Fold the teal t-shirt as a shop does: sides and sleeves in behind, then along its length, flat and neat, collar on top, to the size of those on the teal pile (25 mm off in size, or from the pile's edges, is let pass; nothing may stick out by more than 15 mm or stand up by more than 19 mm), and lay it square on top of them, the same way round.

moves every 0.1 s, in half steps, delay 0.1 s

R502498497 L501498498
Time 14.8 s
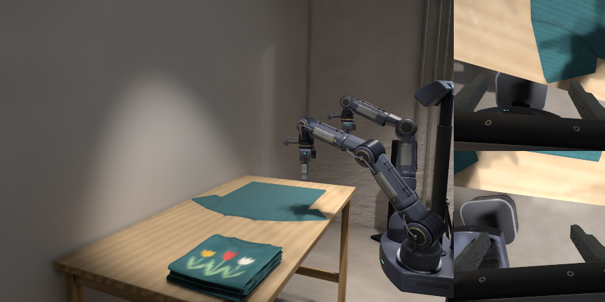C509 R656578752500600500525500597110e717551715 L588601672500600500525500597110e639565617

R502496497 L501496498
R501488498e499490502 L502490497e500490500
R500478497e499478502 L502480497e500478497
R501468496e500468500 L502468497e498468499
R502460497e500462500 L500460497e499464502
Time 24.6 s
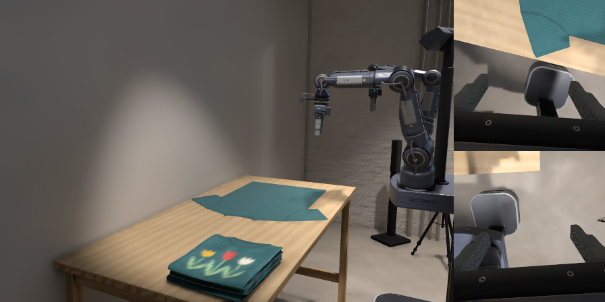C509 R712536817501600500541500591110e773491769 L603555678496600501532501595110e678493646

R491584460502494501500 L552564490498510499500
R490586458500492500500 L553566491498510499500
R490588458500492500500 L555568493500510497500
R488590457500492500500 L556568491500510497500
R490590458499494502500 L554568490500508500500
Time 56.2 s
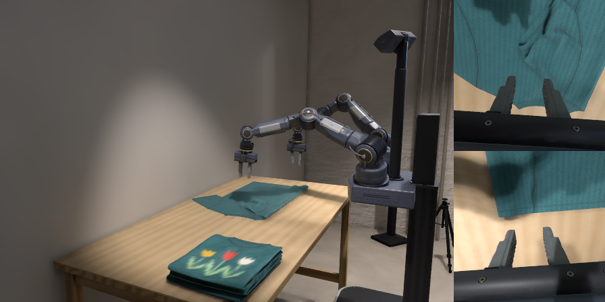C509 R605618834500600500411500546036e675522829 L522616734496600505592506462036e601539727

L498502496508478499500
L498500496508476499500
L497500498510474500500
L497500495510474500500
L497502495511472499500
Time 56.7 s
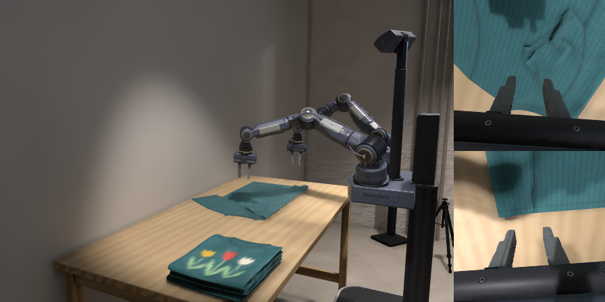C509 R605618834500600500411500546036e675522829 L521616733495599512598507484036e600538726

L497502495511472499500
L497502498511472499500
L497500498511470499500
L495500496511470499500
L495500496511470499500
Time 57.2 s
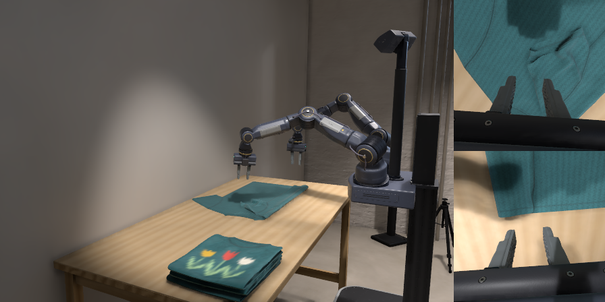C509 R605618834500600500411500546036e675522829 L519617732492598519599506509036e600538724

L497502495511472499500
L497500495511472499500
L495500496510474500500
L495500496508476499500
L497500498508478499500
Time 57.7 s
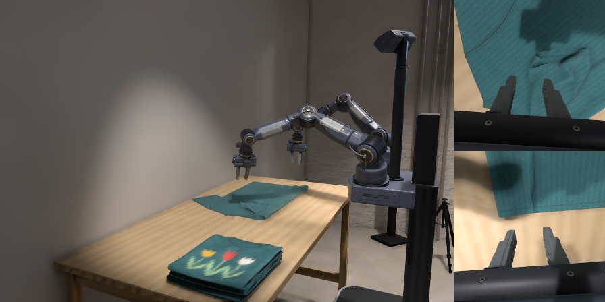C509 R605618834500600500411500546036e675522829 L518617732487596527593503536036e600536723

L497500495508480499500
L498500496507482501500
L498500496506484499500
hold
hold
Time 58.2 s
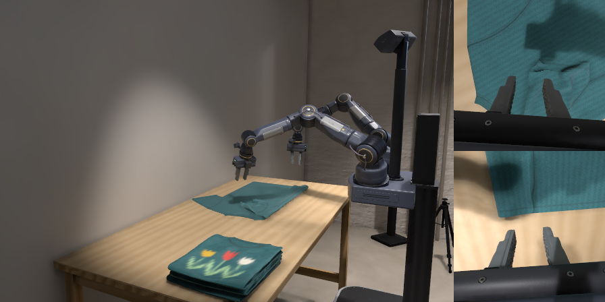C509 R605618834500600500411500546036e675522829 L517618731483594529587500549036e600536723

hold
B503500500
B512500500
B525500499
B537500499
B548499499
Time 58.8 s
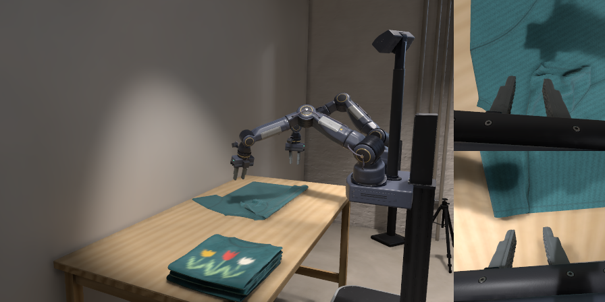C509 R601618836500600500411500546036e670522831 L513617733483594530587500549036e595536725

B554499499
B557499499
B556500499
R505494497500500500500 B554500499
B547500499
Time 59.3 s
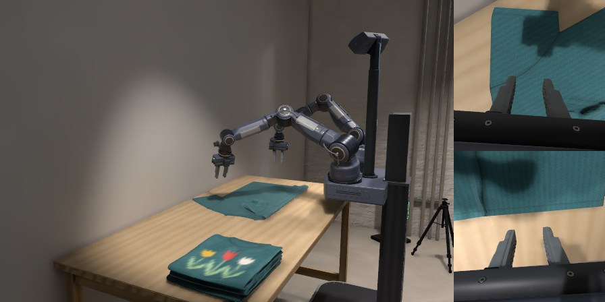C509 R576618849500600500411500546036e646522844 L488618747484594530587500549036e571536739

B537499499
B525499499
hold
hold
hold
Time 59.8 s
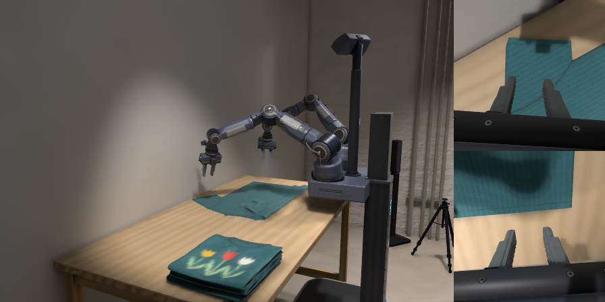C509 R562618858500600500412500547036e632522852 L473618756484594530587500549036e556535747

hold
hold
hold
hold
hold
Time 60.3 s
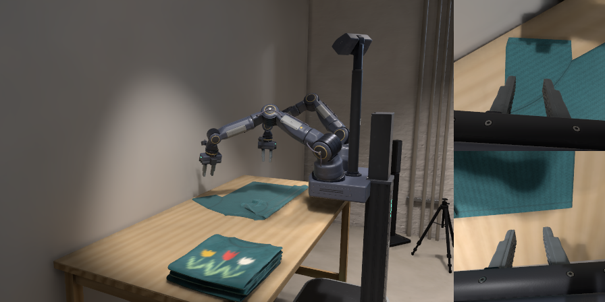C509 R562618858500600500412500547036e632522852 L473618756484594530587500549036e556536747

R493514502 L495512503502500501500
R485530506 L488528508505498504500
R478544508 L481544511507498503500
R474548510 L477546512507498503500
R473554512 L475552516506498505500
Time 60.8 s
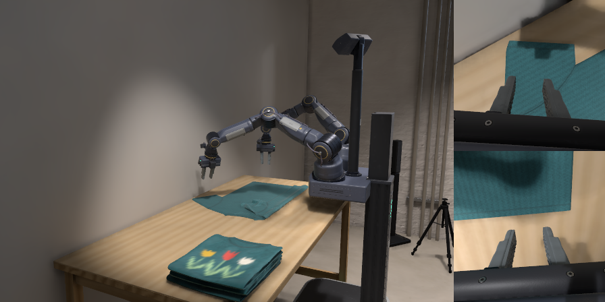C509 R559625859500600500412500547036e626529854 L470624758482593533587500549036e553541746

R472558513 L473556517508498506500
R470560512 L475556516511498506500
R468558511 L475554516511498506500
R471556510 L476552517508496506500
R476552511 L478548515506496505500
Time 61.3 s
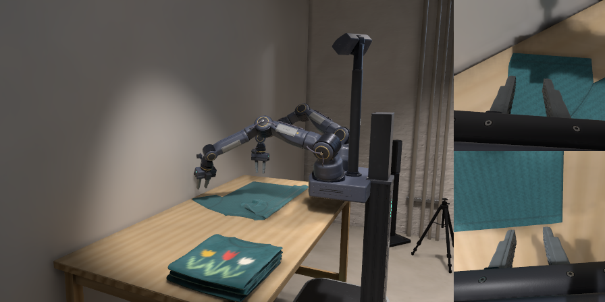C509 R550641863501600500411501547036e616543855 L463640762477589539586500551036e547554743

R478544511 L483542512507498503500
R483534509 L485534509506500505500
R490518502 L492518504
R497506500
hold
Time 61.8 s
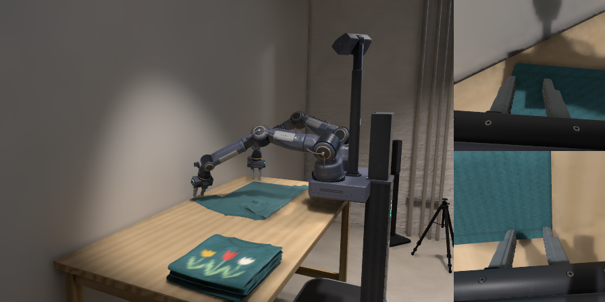C509 R545650865500600500411500547036e612550854 L458649765474587543585500552036e544562741

L503498500
R503500500 L502500501
R501506498 L502508501
R500514500 L502514501
R500516500 L502518501
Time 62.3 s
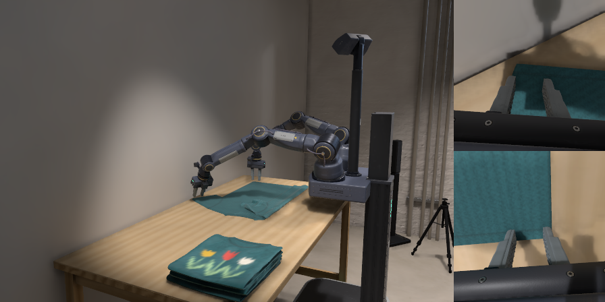C509 R545651865500600500411500547036e612551854 L458649765474586543585500552036e544563741

R500514500 L500514500
R501512498 L501512498
R501508498 L503510500
R503506500 L503508500
R503504500
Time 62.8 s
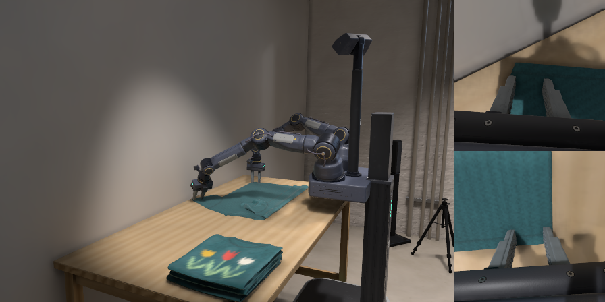C509 R545654865500600500412500547036e611554854 L458653766474587543585500552036e544566740

L501504498
hold
hold
hold
R504504498500498500494 L506504499500498500494
R504504498500498500490 L507504501500498500490
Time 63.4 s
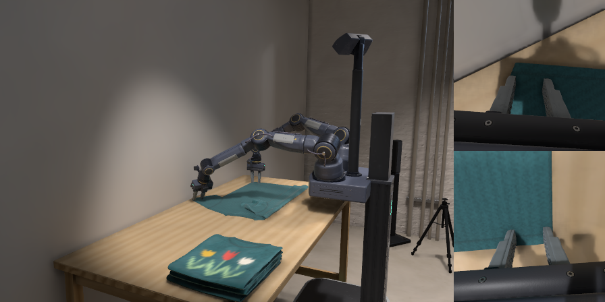C509 R545655865500600500411500547036e611554854 L458654766474586543585500552036e543566740

R507504498500500500490 L506504502498500499490
R508504496500500500490 L506504502498500499490
R508504496500500500494 L507504501500500500490
R508504496500500500490 L507504501500500500490
R508506496500500500496 L507504501500500500497
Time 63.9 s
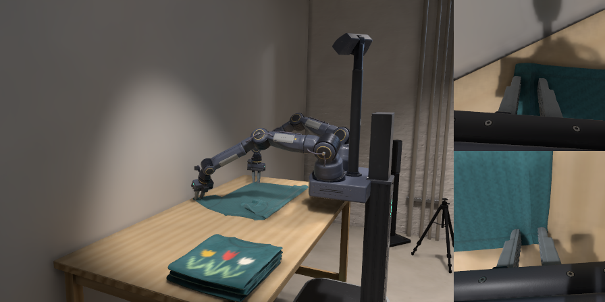C509 R546655865500600500411500546023e611553854 L459654766474586543585500552023e544566741

R508506496500500500497 L507504501500500500497
L509504502498500499492
R508506496500500500491 L509504502498500499494
R511506496500500500491 L509504502
R511506496500500500497 L507504501
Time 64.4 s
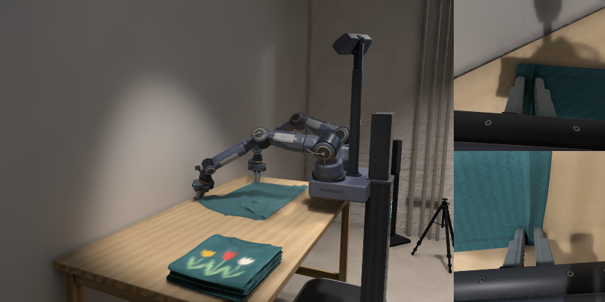C509 R547655864499600500411499546010e612552855 L460654767473586543585500553008e545565742

L509504502
R508506496 L509504502
R508506496 L507504501500500500497
hold
hold
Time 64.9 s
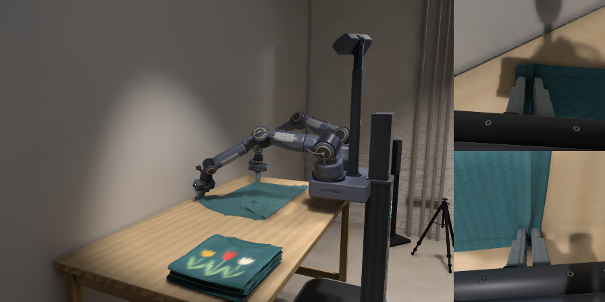C509 R548655864499600501411499546007e613551855 L461654767473586543585500553011e545564743

L504504501498502499495
hold
hold
L504504498
hold
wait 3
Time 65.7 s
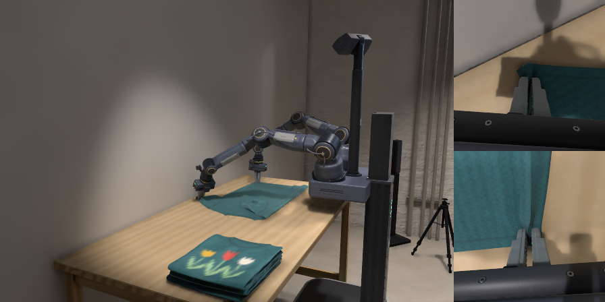C509 R548655864499600500411499546007e613551855 L461653768474586543585500552004e545564743

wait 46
R505498497 L507492498503502500500
R507492498500500500500 L510480498504506501500
R505490497500500503500 L511468496507510503500
R505488497502500504500 L513462493508512506500
R505486497503500505500 L515458491509514505500
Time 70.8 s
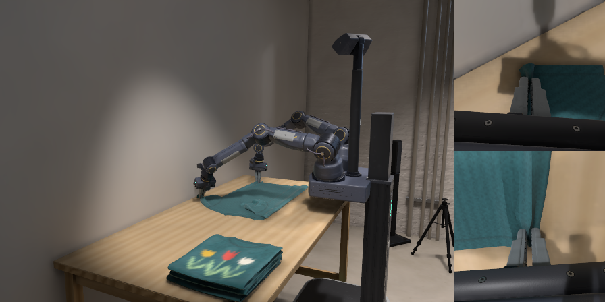C509 R549653863498600501411498546006e614549855 L463648767475584548588500547004e545558741

R507484495503500505500 L520456491509518505500
R508484496503500505500 L523458488510520503500
R508484496503500505500 L526458487510522503500
R509486495503500505500 L528458484510522503500
R509488495502500507500e513488506 L528460484510522503500
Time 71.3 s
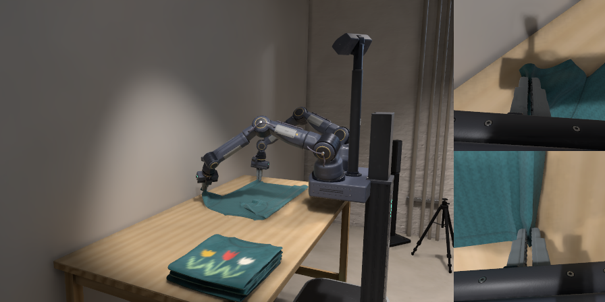C509 R550650862493600504411493546006e616544855 L468638764481579558595500532004e545550737

R511488496502500507500e515488507 L532462482510524503500
R511488496503500505500 L535464482509526502500
R511488493503500505500 L537464483509526502500
R511488493503500505500 L536466480507526501500
R513488493503500505500 L540468478507526501500
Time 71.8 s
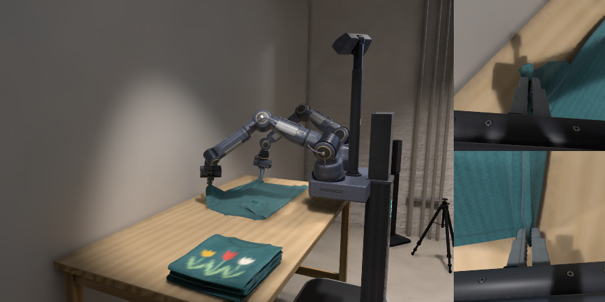C509 R553646861487599507412486546006e620538855 L477628759495573569600500507004e545541730

R513490493502500504500 L540472478507526501500
R513492493501500506500 L543474478507528501500
R515492494502500507500 L544476477506530499500
R515492494503500505500 L547478476506530502500
R513492493503500505500 L546482478506528502500
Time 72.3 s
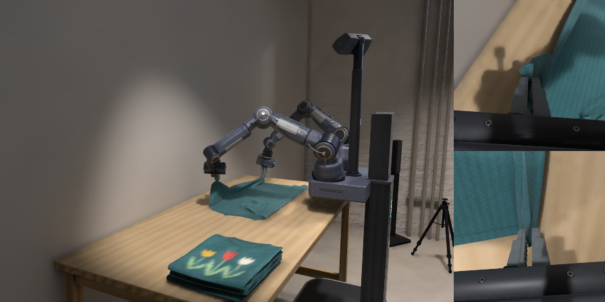C509 R556644859483598509413480545006e623532854 L488621753512568572598502482004e545537725

R515492491503500505500 L549486478505530504500
R515494491503500505500 L547486476505530504500
R515496494503500505500 L548488475503530505500
R515498494502500507500 L548494475503530505500
R515498494503500505500 L550496476503530505500
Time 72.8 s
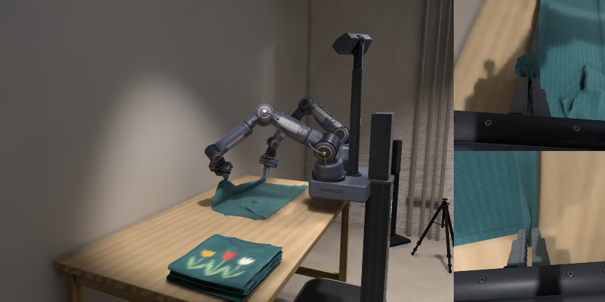C509 R559643858478597512414475545006e624528853 L499618748527567569591506459004e546534723

R515496491503500505500 L550498476502530507500
R515498491503500505500 L548502475502530507500
R516500493503500505500 L548506475502530507500
R513500493503500505500 L548508475504528508500
R515502491502500507500 L547510476502528510500
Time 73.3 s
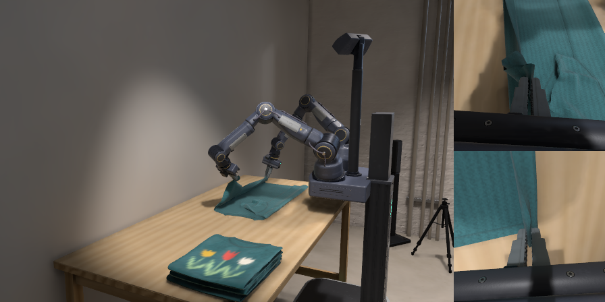C509 R563643856473595514415470544006e624524849 L512619741541567562576513436004e547531722

R513502493502500507500 L546512478502528510500
R515502494503500505500 L543516478502528510500
R515504494503500505500e486492479 L544518477502528510500
R513504493503500505500e490496484 L543520478502526510500
R515506494503500505500e494500495 L542524480503526512500
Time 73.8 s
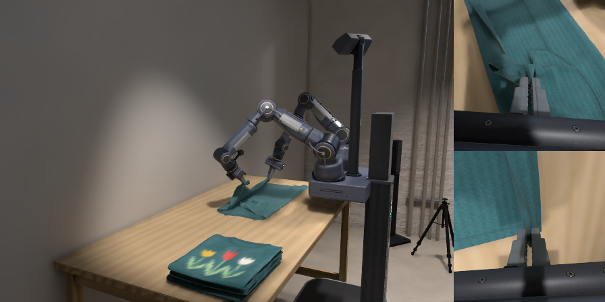C509 R566644854468593517417464543006e621520843 L523624735549569553556521420004e549529723

R513506493502500504500e499504504 L539526480503524512500
R513508493502500504500e511512522 L535526482503524512500
R512510494502500507500e519520533 L535530482502524510500
R511508496502500507500e521522537 L532530485502520510500
R509508495503500505500e521522535 L531532484503520512500
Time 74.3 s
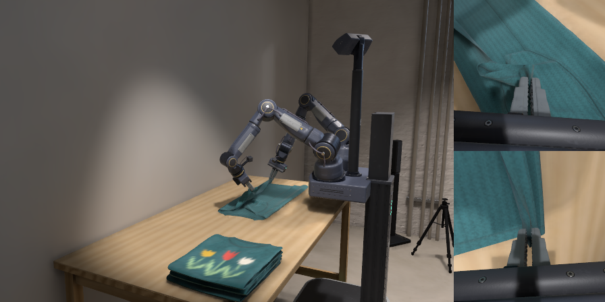C509 R569647853463591519419459542006e625523848 L534632730552573543533529410004e549529725

R508508496503500505500e518524532 L530534485503518512500
R508510496502500507500e516524528 L526536487501518511500
R508510496502500507500e514524527 L523536488501518511500
R508510496503500505500 L522536489501516511500
R507506498503500505500 L517534491500512510500
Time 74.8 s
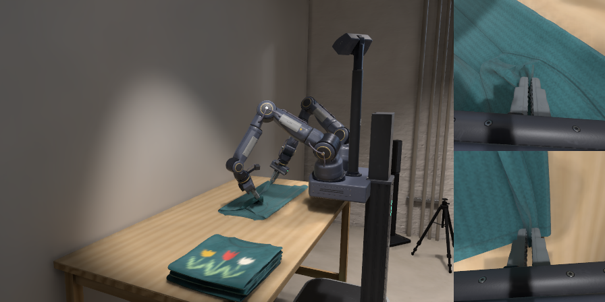C509 R571649852459588521421453541006e629529856 L540642727551578536514534407004e549530725

R505506497503500505500 L513530493500510510500
R504506498502500504500 L509524495501508508500
R502504497502500504500 L507520495501506506500
R503502500 L505510497499504504500
hold
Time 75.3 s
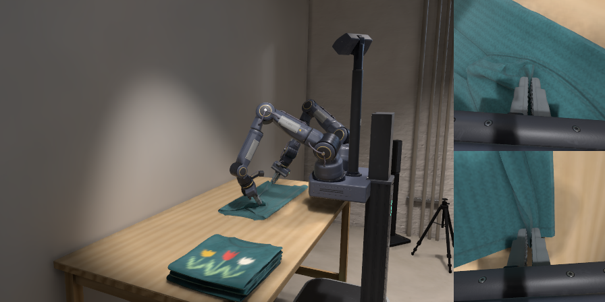C509 R571651851456587523423450540006e631532859 L542648726548581533506535406004e548532726

L501498498
hold
hold
hold
R501498498
L502498501
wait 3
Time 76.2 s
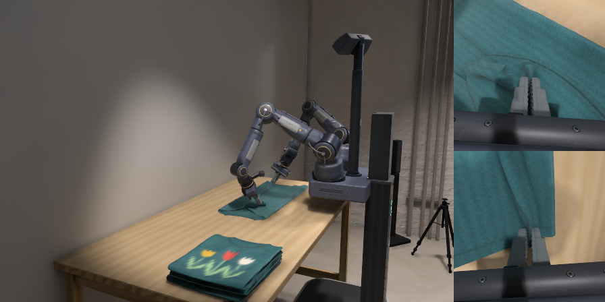C509 R571651851455586523423450540006e631533859 L542648726548581533506534406004e548532726

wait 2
R507500498496500492508 L501500493494498501510
R510500498493500484512 L502500488488498503515
R511496496489500478500 L503500487481498505500
R512500492488500477516 L502498488479498507519
R518516481486500479500e402466383 L502498491484500507500
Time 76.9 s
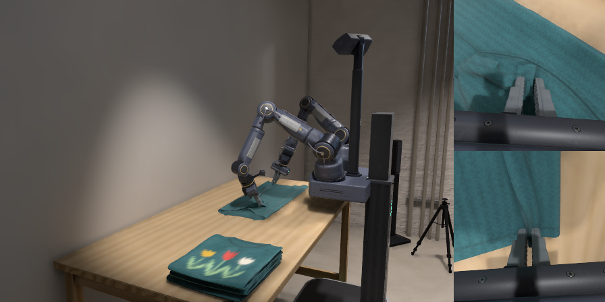C509 R573651851466593517418462542011e626527852 L542648724545586525506525403021e550531729

R518518484488500483500e385480352 L501498493489500504500
R503490502498500490500e396490335 L501500493492498504500
R493480509e429502368 L502500494492498504500
R492484507500500497500 L504500495492500504500
R507498501496502492500 L502500497492500504500
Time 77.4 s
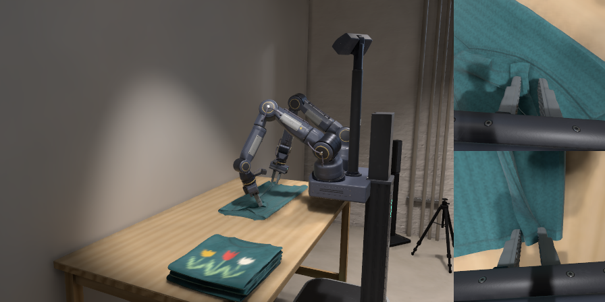C509 R573650850476596511414474544022e601522815 L542648722541590516506515401023e553529735

R515502497494500485503 L502500494488500506500
R519504492490500477500 L503502487481500511500
R524504489487500474500 L504504483479500514500
R526504487487500474500 L503506480479500514500
R527502488489500478503 L503504480480500512500
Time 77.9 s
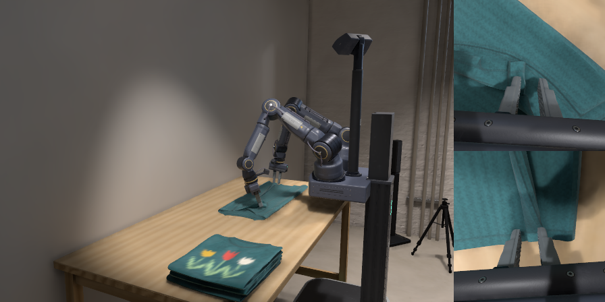C509 R578651848495600502411495546022e593529801 L543649718533595502506500400023e558528742

R524502489493500484503 L502504481483500512500
R524502489494500488503 L503504484486500512500
R522504489495500491503 L504504483488500511500
R516506493497500495500 L503506487491502508500
R509510495 L503508490493502505500
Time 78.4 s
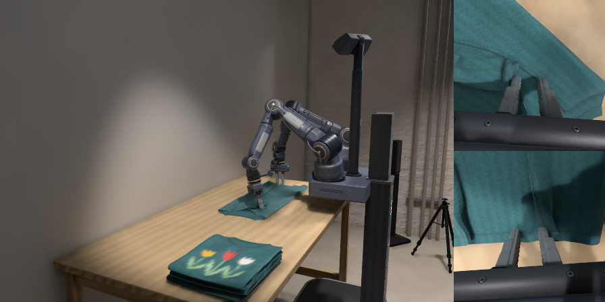C509 R583652845506600497411507546025e591532799 L543650714524597491506489401023e562528747

R507506495 L502504494496500505500
R508496496500500500503 L502498494498500503505
R508480496 L502482494500500500500
R509464495500500503500 L503462490503500500506
R511458493502504504500 L499454492503496502500
